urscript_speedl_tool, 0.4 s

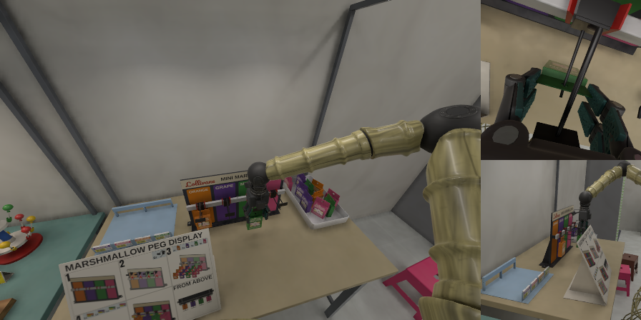R 69 590 457, 0 100 0, 97 0 23, 69. Base. Camera 760, 0 55 84, 100 0 0

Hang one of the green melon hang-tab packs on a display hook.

speedl(in_tool([0.112, 0.000, 0.003, 0.00, 0.00, 0.00]), a=5)
rq_move(102)
set_base([0.000, 0.000, 0.000])
